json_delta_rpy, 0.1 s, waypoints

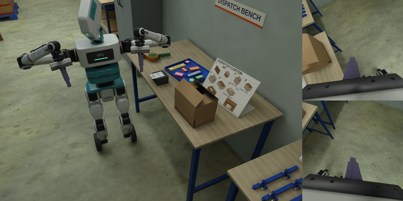R 426 -252 1200, 41 11 -91, 25 -97 0, 0. L 427 244 1202, 41 -11 -91, -27 -96 0, 0. Base. Camera 1780 -96 2074, -74 22 -64, 31 95 -3

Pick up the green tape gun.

{"right": {"position": {"x": 0.4, "y": 0.0, "z": -0.2}, "rotation": {"roll": 0.0, "pitch": 0.2, "yaw": 0.2}}, "left": {"position": {"x": 0.6, "y": -0.3, "z": 0.2}}, "base": {"forward": -91.4, "left": 0.0, "turn_left": 0.0}}
